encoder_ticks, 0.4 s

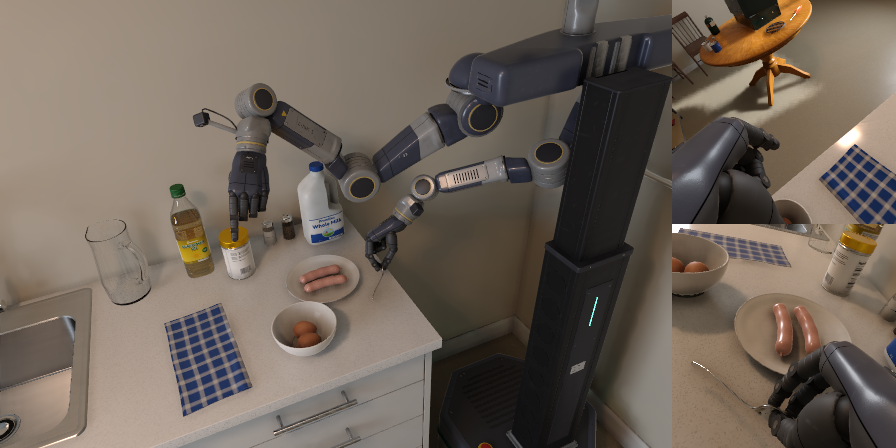R joints -103 61 83 42 -30 -39 -19, 137 431 41, -32 19 -93, 43 90 4, 0, tips 16 40 122, 23 55 124, 3 49 123, -10 41 57, -21 41 51. L joints 78 68 7 66 -44 -107 65, 59 779 345, 7 25 -96, 97 -26 0, 72, tips 15 12 123, 15 -106 124, 7 -44 74, -10 -40 66, -22 -39 59. Torso joints 741. Camera -809 856 877, 79 -26 -55, -36 -93 -8
878,2742,2992,2523,1705,1609,1830,0,16,40,122,23,55,124,3,49,123,-10,41,57,-21,41,51,2930,2827,2131,2795,1547,831,2788,72,15,12,123,15,-106,124,7,-44,74,-10,-40,66,-22,-39,59,741

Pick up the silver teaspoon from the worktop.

863,2765,2980,2611,1713,1526,1813,0,16,56,116,21,46,121,5,38,118,-11,42,56,-21,42,51,2930,2826,2131,2795,1547,832,2788,72,15,12,123,15,-105,124,7,-44,74,-10,-40,66,-21,-40,59,741
